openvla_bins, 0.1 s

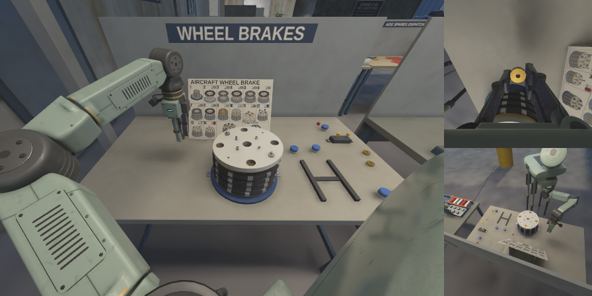R -157 -52 603, -1 76 65, 14 -64 75, 27. Base. Head -34 40. Camera 508, 0 -77 -64

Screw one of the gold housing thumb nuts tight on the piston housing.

149 124 122 127 128 128 53 128 128 128 128 128
